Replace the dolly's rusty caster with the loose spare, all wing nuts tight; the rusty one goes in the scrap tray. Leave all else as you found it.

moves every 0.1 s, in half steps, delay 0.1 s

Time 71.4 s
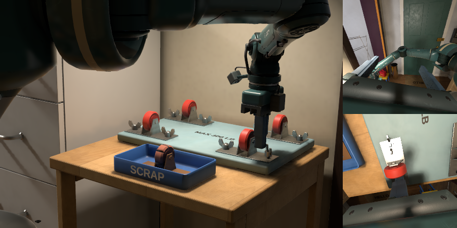C514 R552587534500600500558500582000e550507462 L474480512586506450450527417110e383535520

R560500465
R529500436e537480438
R487500430
R448500456
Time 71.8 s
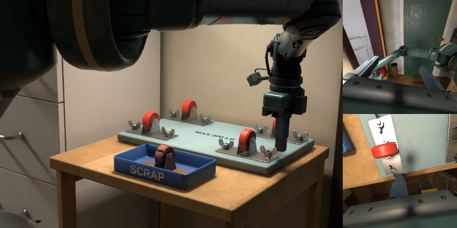C514 R560588526500600500558500582000e552507458 L474481512586506450450527417110e382535520

R428500490
R440500535
R469502564
R512502568
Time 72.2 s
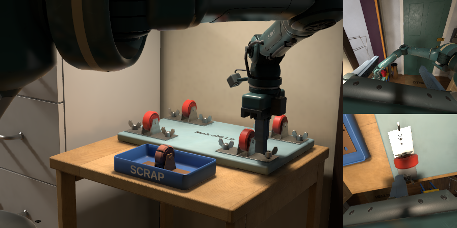C514 R549588527500600500558500582000e553505455 L474480512586506450450527417110e383535520

R550500550
R569500507
R564500466
R531500436
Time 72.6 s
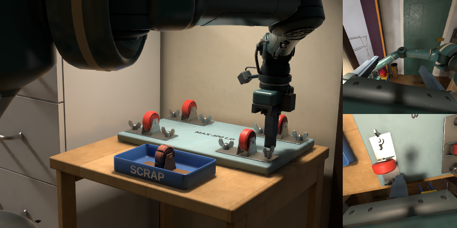C514 R558588534500600500558501582000e548508464 L474481513586506450450527417110e382535520

R490500428
R451502453
R431500488e504488493
R438500534e482494534
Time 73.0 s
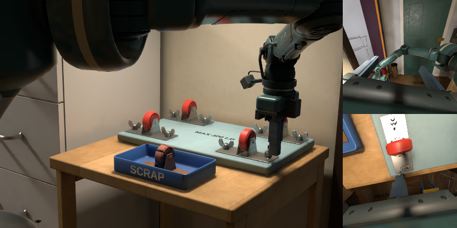C514 R555588522500600500558500582000e555506452 L474480512586506450450527417110e383535520

R465500563e468504561
R508500567e464510558
R550500552
R567500513
